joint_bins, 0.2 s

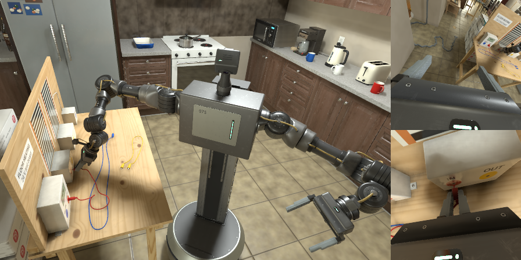R joints 93 98 -123 119 -43 -49 -34, 343 -655 60, 39 -48 -79, -77 -64 1, 13. L joints 48 74 -16 107 -65 27 -95, 520 377 365, 48 -76 -44, -79 -59 17, 110. Torso joints 735. Base. Camera 1042 205 976, -79 -26 -56, -35 94 6

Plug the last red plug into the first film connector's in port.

128 127 129 122 131 133 124 1 128 128 128 128 128 128 128 255 128 128 128 128
